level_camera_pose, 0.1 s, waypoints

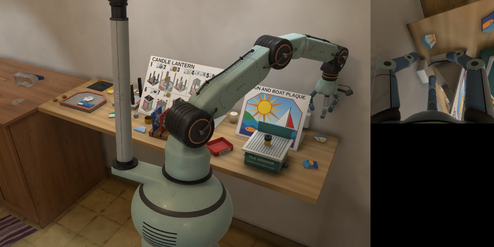R 572 699 1283, -1 100 2, -97 0 -26, 65, tips 0 -40 147, 35 20 147, -35 20 147. Base. Camera 848, -1 51 86, 100 2 0
R643675571499600502403500474065t500500500i500500500m500500500 B500500500

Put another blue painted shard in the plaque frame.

R646694571500600502403501474065m500501500
